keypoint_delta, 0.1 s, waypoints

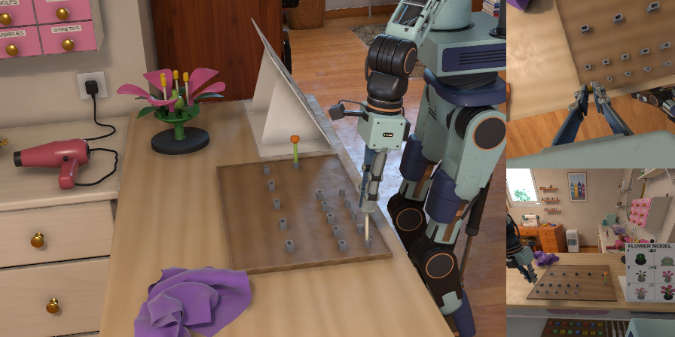R 175 637 1185, -16 99 -2, -11 0 99, 12. Base. Camera 1527, -3 42 90, 100 7 0

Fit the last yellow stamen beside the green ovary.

R500489500499500506501500494 B500500500
